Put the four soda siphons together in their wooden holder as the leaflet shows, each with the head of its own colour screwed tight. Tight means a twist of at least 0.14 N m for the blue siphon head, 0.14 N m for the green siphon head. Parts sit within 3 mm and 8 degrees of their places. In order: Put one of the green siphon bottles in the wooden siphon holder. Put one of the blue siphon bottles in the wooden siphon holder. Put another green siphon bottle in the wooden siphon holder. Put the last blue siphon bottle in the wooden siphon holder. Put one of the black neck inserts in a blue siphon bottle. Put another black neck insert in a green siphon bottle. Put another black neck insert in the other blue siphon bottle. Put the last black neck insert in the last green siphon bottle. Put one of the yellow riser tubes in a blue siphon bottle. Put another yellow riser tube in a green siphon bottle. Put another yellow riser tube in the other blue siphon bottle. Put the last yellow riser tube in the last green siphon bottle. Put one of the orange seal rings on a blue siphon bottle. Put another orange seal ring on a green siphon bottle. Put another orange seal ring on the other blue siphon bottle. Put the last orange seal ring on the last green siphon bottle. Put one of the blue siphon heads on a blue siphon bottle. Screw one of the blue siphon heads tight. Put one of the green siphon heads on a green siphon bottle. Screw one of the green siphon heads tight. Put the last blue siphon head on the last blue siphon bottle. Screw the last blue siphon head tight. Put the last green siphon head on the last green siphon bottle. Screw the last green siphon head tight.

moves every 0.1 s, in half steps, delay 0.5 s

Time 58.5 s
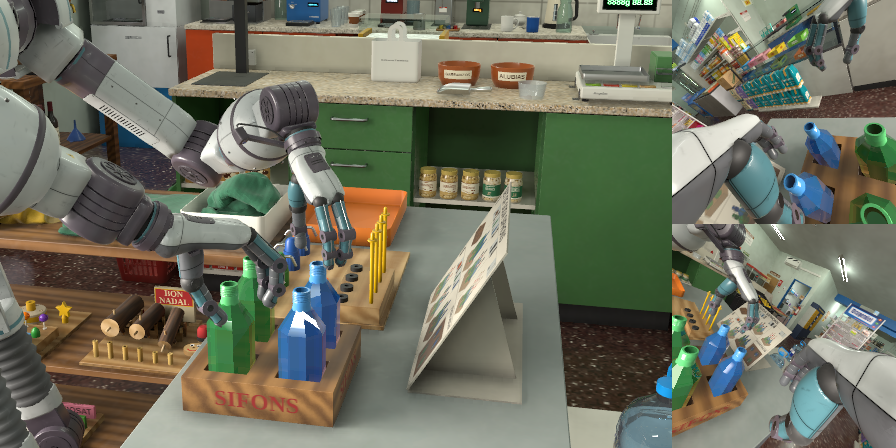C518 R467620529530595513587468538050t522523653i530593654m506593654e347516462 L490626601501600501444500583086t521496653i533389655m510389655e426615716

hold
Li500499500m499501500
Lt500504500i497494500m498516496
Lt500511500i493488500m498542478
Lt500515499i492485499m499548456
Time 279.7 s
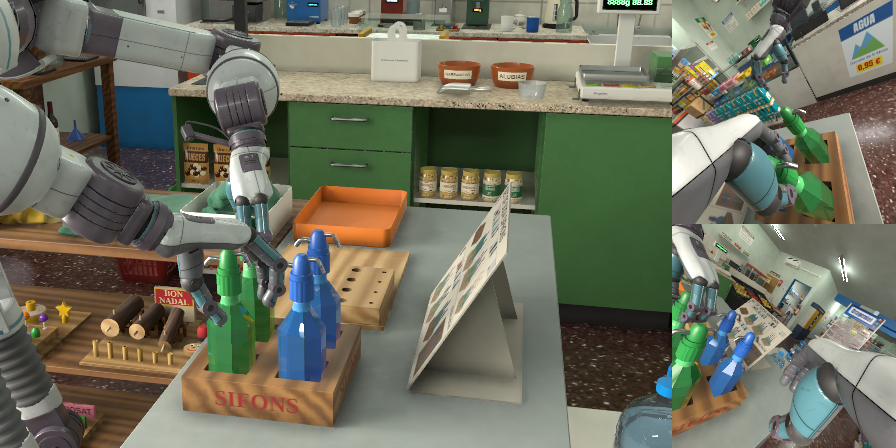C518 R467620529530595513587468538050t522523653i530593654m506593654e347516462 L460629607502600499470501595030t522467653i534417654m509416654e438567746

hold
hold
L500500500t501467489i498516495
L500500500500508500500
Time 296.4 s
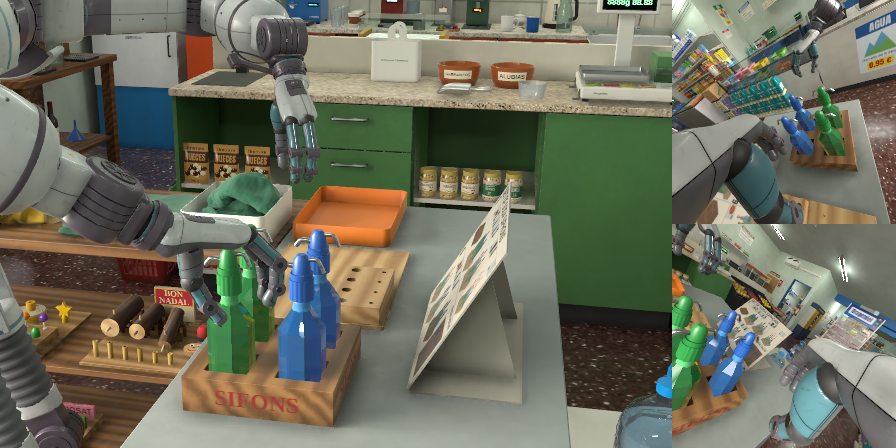C518 R467620530530595513587468538050t522523653i530593654m506593654e347516462 L477605652498600501461499592080t522492653i534392655m509392655e417543777

hold
hold
hold
hold
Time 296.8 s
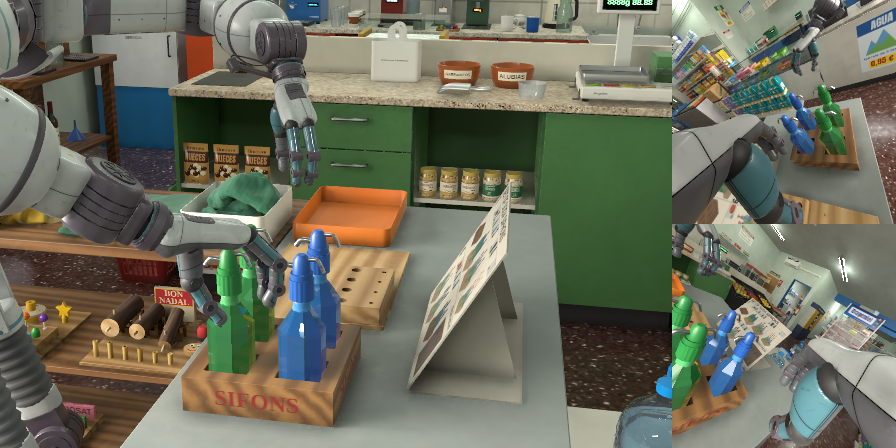C518 R467620529530595513587468538050t522523653i530593654m506593654e347516462 L477607652499600500460499592080t522492653i534392655m509392655e416543777

hold
hold
hold
hold
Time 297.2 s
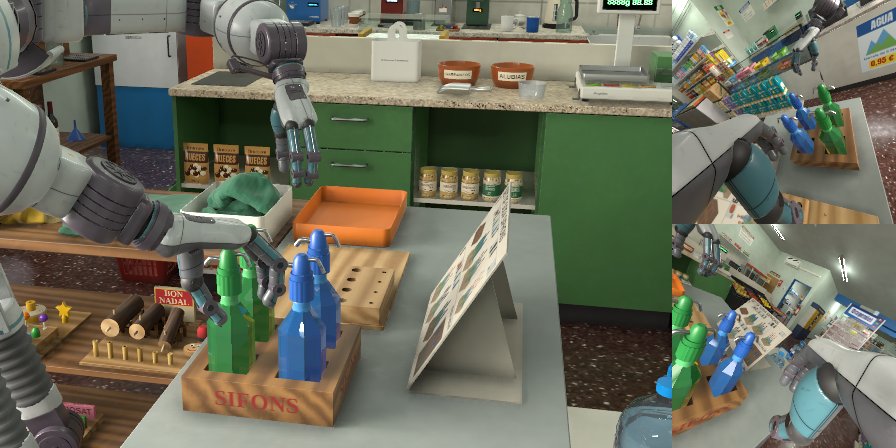C518 R467620529530595513587468538050t522523653i530593654m506593654e347516462 L477607652499600500460499592080t522492653i534392655m509392655e416543777

hold
hold
hold
hold
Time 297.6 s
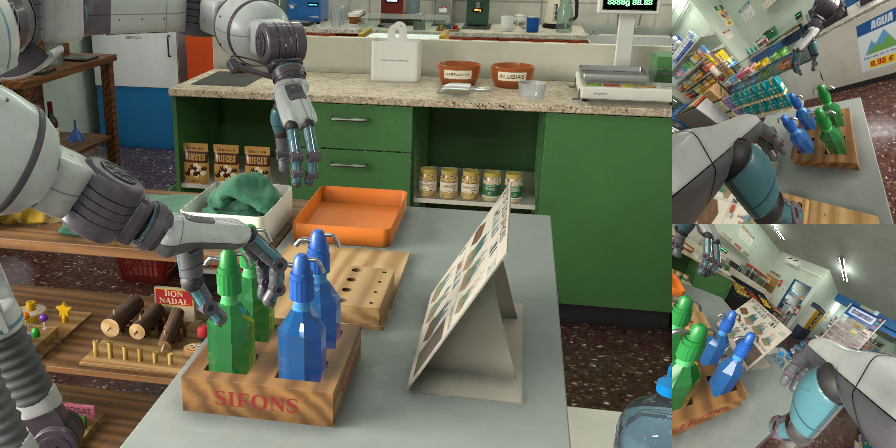C518 R467620529530595513587468538050t522523653i530593654m506593654e347516462 L477607652499600501460499592080t522492653i534392655m509392655e416543777

done
